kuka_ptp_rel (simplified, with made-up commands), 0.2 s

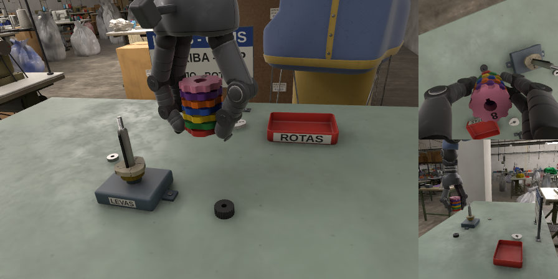R joints 117 6 -119 79 -70 31 -104, 858 71 161, 0 0 -100, -7 -100 0, 44, tips 0 -32 176, 15 34 178, -15 34 178. Torso joints 623. Camera 1140 294 315, -70 -54 -46, -58 81 -8

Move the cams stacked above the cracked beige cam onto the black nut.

PTP_REL {A1 -2.28, A2 -0.96, A3 0.05, A4 0.01, A5 1.19, A6 -2.07, A7 1.48}
GRIP(29.2)
